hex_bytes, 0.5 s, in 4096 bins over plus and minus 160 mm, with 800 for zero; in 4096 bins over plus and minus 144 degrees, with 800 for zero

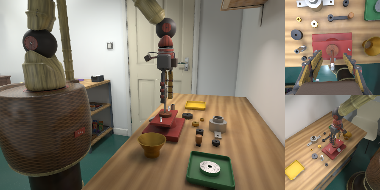R 94 188 744, 0 100 0, -36 0 -93, 69. Base. Camera 346, -1 23 97, 100 3 0

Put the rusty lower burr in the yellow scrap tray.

7F280A8A8800800800798800800800
